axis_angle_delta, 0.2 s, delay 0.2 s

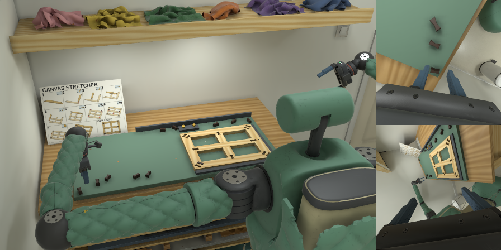R 631 -418 362, 3 86 -50, -10 -50 -86, 110. L 549 726 102, -1 -1 -100, -98 -22 1, 44. Base. Camera -743 615 1168, 81 -22 -55, -25 -97 0

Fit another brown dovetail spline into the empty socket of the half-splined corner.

right position: 0.0 0.0 0.0
left position: -0.3 3.3 -1.0; rotation: 0.70 -0.30 -0.65 0.8
base: 0.0 0.0 0.0
